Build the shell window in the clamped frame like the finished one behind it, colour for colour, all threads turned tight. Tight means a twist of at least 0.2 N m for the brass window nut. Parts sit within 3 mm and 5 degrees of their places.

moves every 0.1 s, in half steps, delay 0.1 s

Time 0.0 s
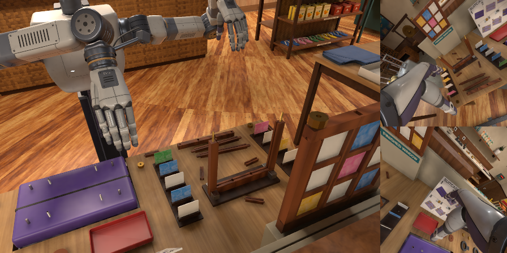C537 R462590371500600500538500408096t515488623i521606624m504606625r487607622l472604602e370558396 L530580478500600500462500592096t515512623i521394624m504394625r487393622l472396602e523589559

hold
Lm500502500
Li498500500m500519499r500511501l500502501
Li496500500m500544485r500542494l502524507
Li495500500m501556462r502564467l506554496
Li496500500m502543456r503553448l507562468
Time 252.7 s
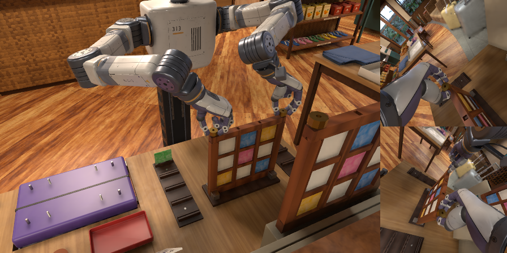C537 R514610392500600500597500524017t515529624i524561625m506561626r490540562l479540556e426579428 L567610414500600500402500479019t515471624i524436625m506438625r490460566l479461560e578556483

Rr500500497l500500498 Lt500493498i499503499m500502499l501500497
R500500498500514500500t501512497i499494498m500491497l500500498 L500500500500514500500t500492499i499504499m500503499r500500497l501500497
R500500498500552502500r500501497l500501498 L502500500500556500500t500492498i499505498m500504498r500500497e539480529
R498500498498588502500l500501498 L500500500500594500500t500491498r500500497l500500498
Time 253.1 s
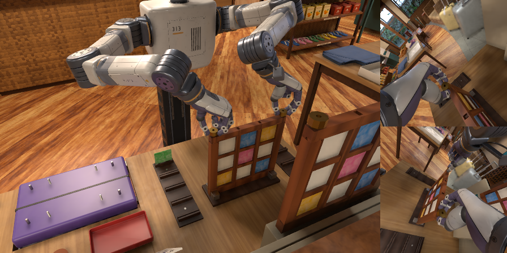C537 R514610392499600501599500512017t516529624i524560625m507561626r490540559l478540553e424578429 L567610414500600500400500492018t515469624i523436625m506438625r490460562l479461556e581555484

R498500500498604500500r500501498l500501498e441466515 L500500500500612500500r500500497l500500498e582476563
R498500500500604498500 L500500500500612500500t501490497i500505499m500504499r500500497l500500498
R498502500500602498500 L500500500500612500500t501489497i499506499m500505499l500499498
R500502500500602500500m499491496r500501499l500501499e508480501 L500500500500612502500t501487496i499507498m500505498r500499498l500499498e580514570
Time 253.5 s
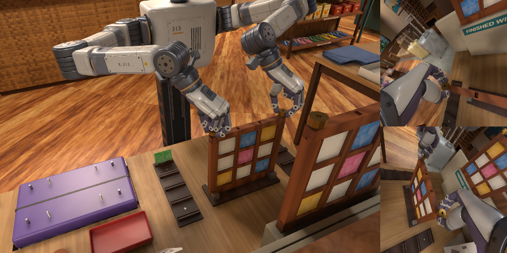C537 R514610392500600500585500447017t515529624i524561625m507562626r490541557l478541551e415572431 L567610414501600501421500562017t515469624i524437625m506438625r490460559l479460554e596553496

R500500500500606500500 L500500500500614502500i499507498r500499498l500499498
R500500500500608500500 L498500500500616502500m500506498
R500500500500606500500r499502499 L498500500498614500500r499499499l500499499e554540552
R500500500500598500500 L498500500498606500500
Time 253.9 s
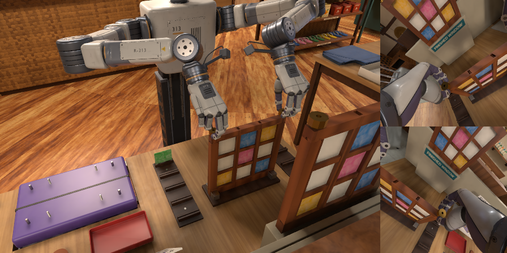C537 R514610392500600501531501405017t515529624i524560625m506561626r490542556l478542551e423568430 L567610414500600501486499599017t515469624i524437625m506438625r490459557l478459552e609559508

R500500500500592502500t500510498i499496499m500494498r500501500 L498500498498600500500
R500500500500588502500t500503499i500499499m500498499r500499500 L498500498500596500500r500498499l500499499
R500500502500588502500t500499500i500501500m500501500e582488499 L498498498500596500500e500564482
R500500502500574502500t501497500i500504500m500503500r500499500 L498498500500600500500e487582463
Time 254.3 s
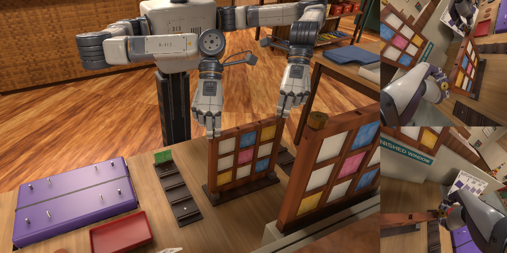C537 R514610392501600500471501404018t514528624i524560625m507562626r490542556l478542551e438566429 L567610414501600500549499587017t515469624i524437625m506438625r490458556l478458551e612569509

R500500502500542502500t501495500i500506501m500505500 L498500500500608500500e465586439
R498500500500500500500i500508500m500507499r501498503l500500503 L498500500500618500500t500492498i499504499m500503499
R496500500500446500500t500499500i500505500m500506499r500499506l501498505e450500498 L498500502500622500500t500499500i500501500m500501500
R496500500500408500500m500503499r500499505l501498506 L496498502500608500500t500502500i500498500m500498500
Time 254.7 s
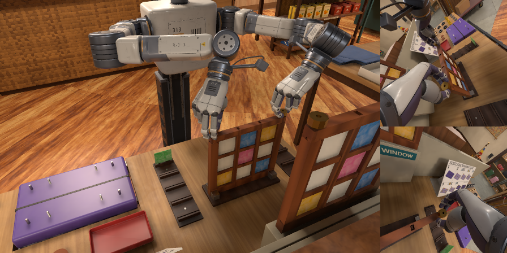C537 R514610392500600500466500406030t515524624i524568625m507569625r490540559l478542553e440566429 L567610414500600500595500531018t515470624i524437625m506438625r490457556l478458551e603580496

R498500502500388500500m499500500l500499503 L496500502500566500500t500504500i500497500m500496500
R498500502500384500500m500499500r500500502l500500502e400520508 L498502502500508498500t500504500i500496500m500496500
R500498502500384498500r500500502l500500502 L504502500500444498500
R502500502500386498500m500499500 L506502500500402498500
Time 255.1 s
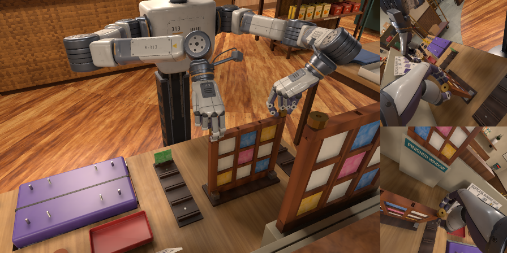C537 R513610392499600501539501408029t515525624i524568625m506570625r490540563l478540557e422568430 L566610414500600500599500516027t516475624i524433625m506434625r490457556l478458551e599580492

R502500502500390498500r500500502e458526505 L504500502500384500500m500498500r500501501l500501501e579496586
R502500500500394498500r500500502l500500501 L500498502498384500500i500499500m500498500r500502504l500500503
R500498498500398498500r500500502 L498498500498388500500m500498500l500501503
R498500498500402498500t500502500i499499500m500498500r500500502l501499501 L498500500498392500500r500501507l501502506
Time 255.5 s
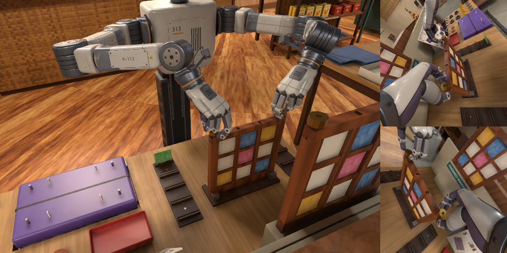C537 R514610392499600500590501456029t515525624i524568625m506569625r490540565l478540558e416574431 L567610414501600500560499580028t516475624i524432625m506432625r490459559l478458553e612577506

R500500498500404498500t500505500i499496500m500495500l501499501 L500502498498396502500i500499500l501502504
R500502498500404500500 L500500500498396502500
R502502500500416500500t500504500m500495500 L500500500500394502500r500500502l500500502
R502500500500450500500t500499500i500496500m500495500 L500498500500384500500r500500502
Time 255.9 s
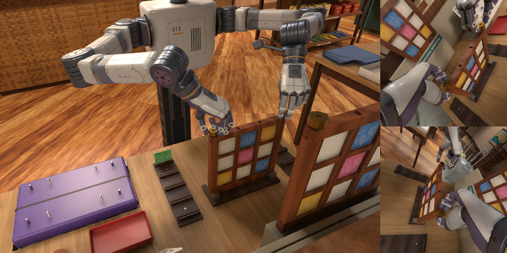C537 R514610392499600500599500516021t515528624i523565625m506564625r490540566l479539559e424580429 L567610415500600500495500600029t516475624i524431625m506431625r490459564l478460557e612571508

R500500500500482498500t500499500m500495500 L500500498500378500500l500500502
Ri500497500m500495500 L498498498500376500500
R498500500500500500500t500501500i500501500m500499500 L498500498502376500500e421480422
Rt500507499i500499500m500498499r500500499 L498500500502374500500l501501501e409472421
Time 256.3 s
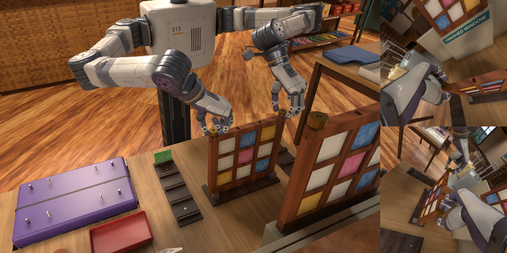C537 R514610392500600500597500524020t515527625i523563625m506561626r490540566l479539559e426580428 L567610414499600500424500565029t516475624i524431625m506431625r490459566l478460559e601567496

Rt501512497i499496499m500495497r500500497l500500498 L498502500504372498500t499495500i500504500m500505500e398452430
Rt501515496i499493498m500493497 L498502502504374498500e387436439
Rm500493497r500500497l501500497 L498498502502390498500t500495500i500504500m500505500e396442455
Rt501514496i499493498m499492497r500500497 L500494500500434500500t500495500i500505500m500506500
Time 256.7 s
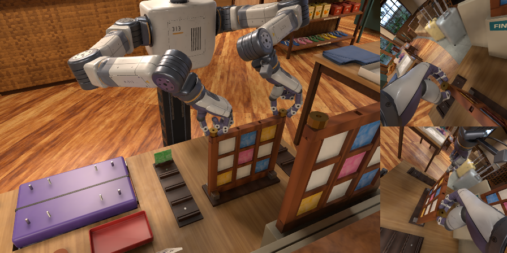C537 R514610392500600500597500524017t515530624i523562625m506561625r490540563l479539557e426580428 L567611414500600500401500490021t515471624i524435625m506436626r490459566l479461560e581557484

R500500500r500500497l501501497 Lm500501500
Rr500500497 Lt500499500i499501500m500502499
Rt501510498i500495499m500494498r500500497l500500498 Lt501493498i499501499m500503498r500500499l500500499
R498500500500502500500t501509498m501495498l500500498 L498500500500504500500t501489497i499503499m500505498r500500497l500500497
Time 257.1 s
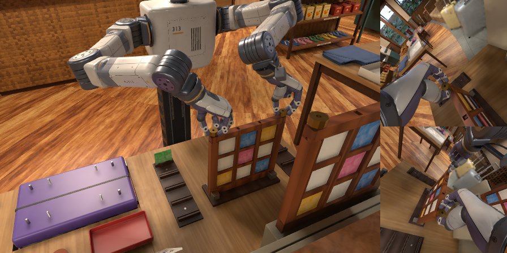C537 R514610392500600500597500524017t515530624i524562625m506560625r490540559l479540554e426580428 L567610414500600500402500479019t515470625i524436625m506437625r490459565l479461559e578556483

R500500500500534500500r500501497l500500498 L500500500500538500500l501500497
R500502500500576502500t501510497i499494498l500501498e445480511 L500500500500582500500t501489497i499506499m500506498r500500497e558476541
R498500502500602502500t501512497m499494497 L500500502500610500500r500500497l501499497
R498500502500606500500t501513496i498493498m499493497r499501499l500501499 L500500500498614500500t501488497m500506498e584484567
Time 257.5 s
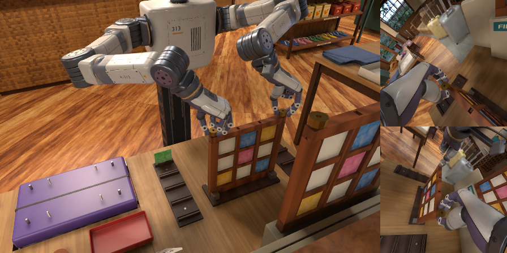C537 R514610392499600501599501484017t514530624i524562625m507561626r491541557l479541552e419577430 L567610414500600501403500522017t516469624i524437626m506438625r490460562l479461556e587553489

R500500500498604498500t503513496m499491496l500501499 L500500500500614500500t500487496i499506498r500500497
R500500500498604500500r499501499 L500500500500614500500t500486496i499507498m500507498r500500497l500500498e580508570
R500500500500604500500m500492497r500501499 L500500500500616500500l500500498
R502500500500606500500r500502499 L500500500500616502500t500488496i499506498m500506497r500499497l500500498
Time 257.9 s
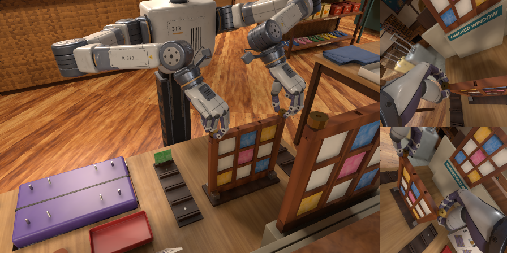C537 R513610392500600501566501425016t515530624i523562625m506560625r490542556l478542551e417570431 L567610414501600501446500584017t515469624i524437625m506438626r490460559l479460553e603554502

R502500500500606500500e562468493 L498500500500614502500m500506497l500499498e557538553
R502500500498600502500 L498500500498608502500t500487496m500507497
R500500502500594502500t503513497i499494498m500494498 L498498500498602502500
R502500502500588502500t501506499i500498499m500497499 L498498500498596500500t501486496r499499499l500499499
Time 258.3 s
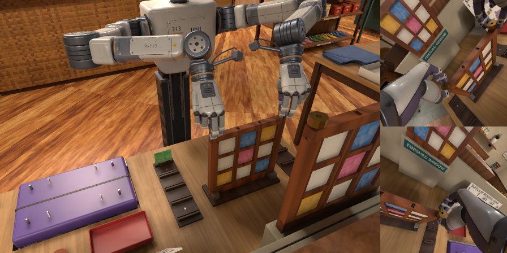C537 R513610392501600500505500400016t514529624i523561625m506560625r490543556l478542551e429565430 L567610414500600500515500599017t515468624i524437625m506437625r490459557l479459552e612562510

R502500500500588502500t500499500i500501500m500501500e584486499 L498498498500596500500
R502500502500580502500t500498500i500503500m500503500 L498498500500598500500e491578467
R502500502500554502500t501496500i500505501m500505500 L498498500500606500500e474592448
R500500500500516502500t502495500i500506500m500508499r500498502l500499502 L498500500500614500500t501489497i499505499m500506498r500499500
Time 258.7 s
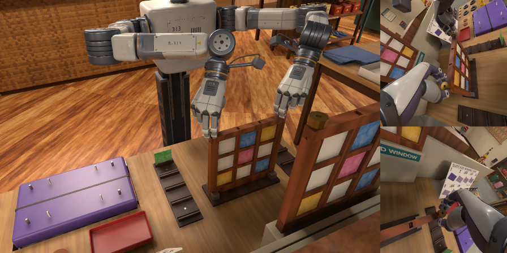C537 R514610392501600500456500410022t514527624i523564625m507564626r490543556l478542551e442563430 L567610414500600500572500570016t515469624i524437625m506438625r490458556l478459551e610576505

R496500500500462500500t501497500m500507499r500499504l501497503 L498500500500622500500t500497499i500502499m500502499
R496500500500418500500t501500500m500504500r500498507l501498505 L496498502500618500500t499502500i500499500m500499500r500501500
R496500500500392500500l500499503e404512502 L496500502500580500500t499504500i500497500m500497500r500501500
R498500502500386500500m500499500r500500504l500500502 L498500502500528500500t500505500i500495500m500495500
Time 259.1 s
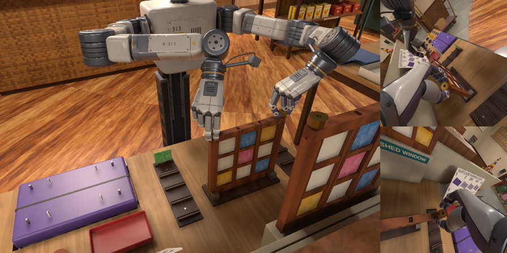C537 R514611392500600500496500400030t515524624i523568625m507570625r490541562l479539556e432565429 L566610414499600500600501505022t515473625i524436625m506437626r490458556l478459551e597579490

R500498504500384500500r500500502l500500502 L504500502500460498500t500503499m500494500r500501504l500501503
R502498504500386500500r500500502e426530508 L504500502500410498500m500496500e572502570
R502498500500390498500 L504502502500386498500t500501500i499499500r500501508l501502506
R500498500500392498500r500500502l500500502 L502500502500382500500l500500504
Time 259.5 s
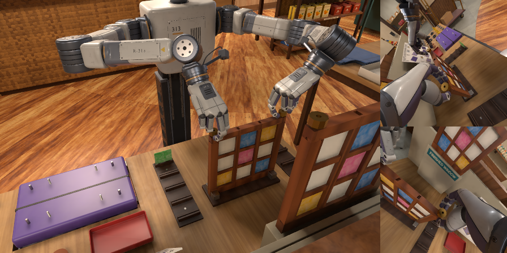C537 R514610392499600500566501425029t515525624i523569625m507569625r490541564l478539557e417570431 L567610414501600500588499547030t515476624i524432625m506431626r490460561l478460554e606579500

R498500498500398498500r500499501 L498500500498388500500l500500502
R498500496500400498500r500499501 L498500498498390500500r500500502l500500502
R500500498502404498500t500505500i500496500m500496500l501500501 L498500498498396500500e514456527
R502500498500404500500 L500500500498396502500r500500501e501466506
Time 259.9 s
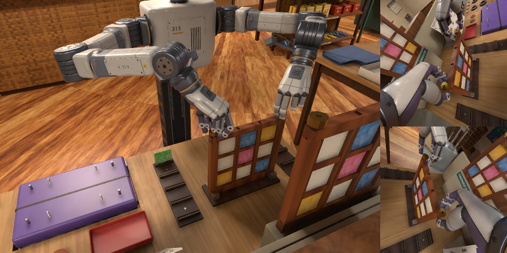C537 R513610392500600500598500481028t515526624i523568625m507568625r490540566l478539559e418577430 L566611414501600501534499594030t515476624i523432625m506431626r490460565l478460558e613574509

R502500500500410500500t500505500i500496500m500496500 L500500500500394502500r500500501l500500501
R502500500500440498500t500504500i500495500m500496500 L500502500500388502500
R500500500500472498500t500499500m500496500 L500500498500380500500l501500501
Ri500495500m500496500 L500498498500376498500
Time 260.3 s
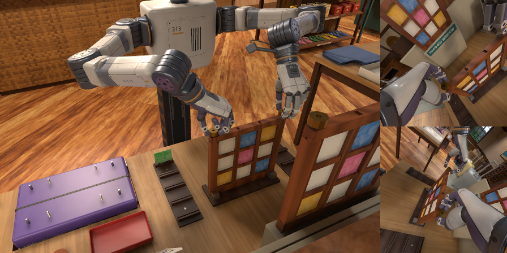C537 R514610392501600501597499524020t516528625i524562625m507563625r490540566l479539559e426580428 L567611415499600500462500593030t515476624i523432625m506431626r490460566l478460559e608569504

Ri500499500m500495500 L498498498502374498500e423472424
Rt500506498i500498499m500499499 L500500498502374500500e413474423
Rt500512497i499496498m499497498r500500498l500500498 L498502500502374500500t500495500i500504500m500506500e404454432
Rt501517495i499494498m499495497r500500497 L498502500502374500500e393442439
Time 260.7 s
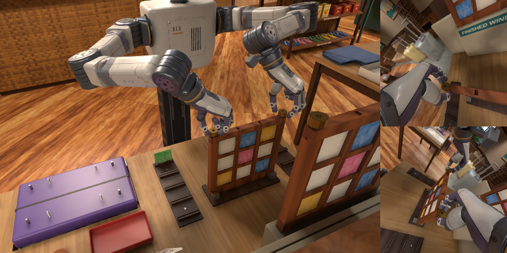C537 R514610392500600500597500524018t516529624i524561625m507562625r490540566l479539559e426580428 L567611414499600500406499534028t515475624i523432625m506432626r490460566l479460559e593563490

Rl501500497 L498498500502382498500t500495500i500504500m500506500e389440449
Ri499493498r500500497l501501497 L500496500502420498500t500495500i500504500m500506500
Rt500514497m500494498r500500497 L500498500500466500500i500499500m500501499e467486487
R502500500t500513497l500500498 Lt500496500
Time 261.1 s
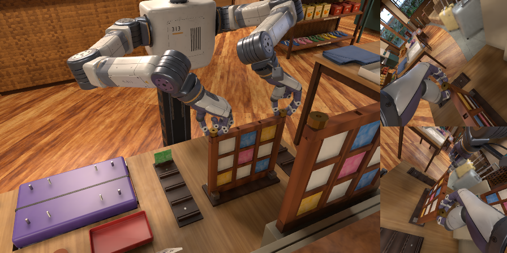C537 R513610392500600500597499524017t516530624i524562625m506562625r490540562l479540555e426580428 L567610414500600500402500479019t515470625i524436626m506437626r490460566l479460559e578556483

Rr500500497l500500498 L500500502500500500500t501495498i500503499m500504498r500500499
Lt501490497i499506499m500507498r500500497l500500498
Rr500501497l500501498 Lt501486495i499509498m500509497
Lm500507498r500500497l500500497
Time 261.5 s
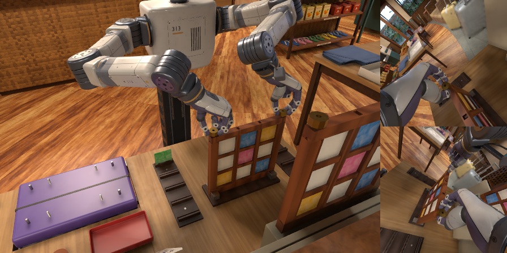C537 R514610392500600500597500524017t516530624i524561625m506562625r490540559l479540553e426580428 L567610414500600500402500479017t515469624i524436625m506439625r490460564l479460558e578555483

R500500500500506502500 L500502498500508500500t501486496r500500497
R500502498500542502500t500514496r500501498l500501498e466486507 L500502498500546500500r500500497l501499498
R500502498500582502500 L502500498500590502500r500500497l501499498e564478545
R500500500500604500500 L502500500500614502500
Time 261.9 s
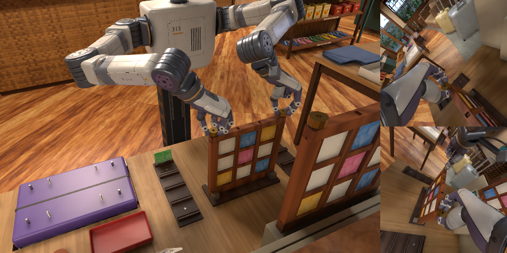C537 R513610392499600500600501499016t515530624i524561625m506562625r490541557l478541551e421577429 L567610414500600500400500506017t515469624i524436625m506439625r490460561l479460555e584554487

R500500500500606498500t501514496m500493497r499501499 L500500498500616500500r500499497l500500498
R500502498500606498500 L500502498500614500500e584500569
R500502498500604500500e506474501 L498500498500614500500r500499497l500500498
R500500498500606500500 L498500500500616502500
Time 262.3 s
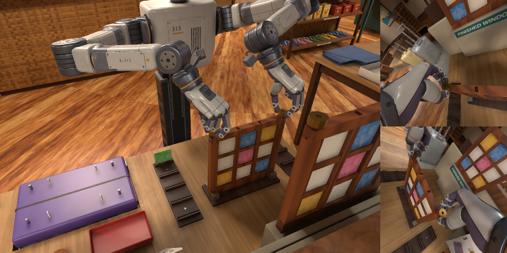C537 R514610392500600501576501435016t514530624i524561625m506563625r490542556l478541551e416570431 L567610414501600501433500574017t515469624i524436625m506439625r490459558l479460553e600553500

R500500498500606500500t503513496r500501500 L498502498500616502500e567534563
R500500498500604500500 L498500500500612502500r499499499l500499499
R500500498500598500500 L496500500498606500500
R500500498500592500500t502511497i499495498m500494498 L496500500498600502500
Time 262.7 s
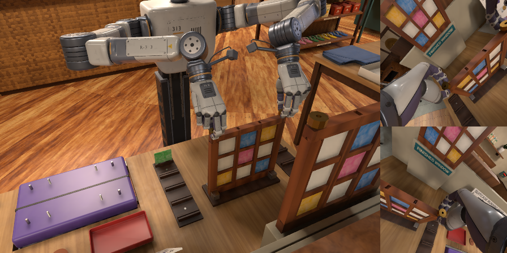C537 R514610392500600500517500402017t515530624i524561625m506562625r490543556l478541551e426566430 L567610414501600501501499600017t515469624i524436625m506439626r490458557l478459552e610560510

R500500500500590500500t501505499i500498499m500498499 L496500500500598502500r500498499
R500500500500588500500t500499500i500501500m500501500e582488499 L496500500500596502500
R500500500500576500500t500498500i500504500m500504500 L496500500500598500500e489580465
R500500500500546502500t500496500i500506500m500505500 L496500500500608500500e467592439
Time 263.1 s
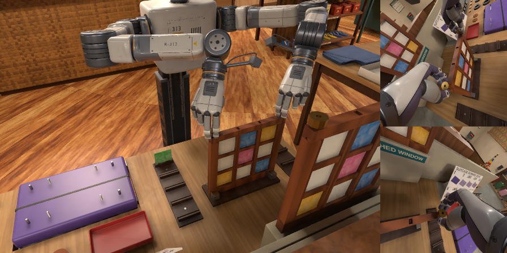C537 R514610392501600500461500408020t514528624i524562625m507564625r490543556l478541551e441564429 L567610414501600499561500579017t515469624i524436625m506439626r490457556l478458551e612571508

R498500500502506502500t501496500i500508500m500506500r500500503l501498502 L498502502502616500500t501491498i499505499m500504499
R496502500502452500500t501497500i500505501m500503501r500499504l500498505 L496500502502622500500t500498500i500501500m500501500
R496500500502412498500t501499500r500496505l500499504e418502499 L496500502502610500500t500502500i500499500m500498500
R496500502500390500500r500498506l500501504 L496502502500570500500t500504500i500497500m500497500
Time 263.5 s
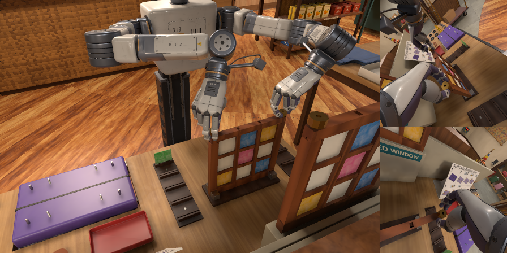C537 R514611392500600501481501402030t515524624i524569626m507569626r490541560l478539555e435565429 L567610414500600500599500514019t515470625i524436626m506438626r490457556l478458551e599580492

R500498502500384500500r500500504l501500504 L498500502500516500500t500505500i500494500m500492500r500501501l500500501
R502500504500384500500r500501503l501499504e412524509 L502502502500450498500t500504500i500496500r500502504
R502498502500384498500r500500502 L504502502500404498500r500501503l501502505
R502500502500388498500 L504502502500384500500t500501500m500499500r500502506l500501503
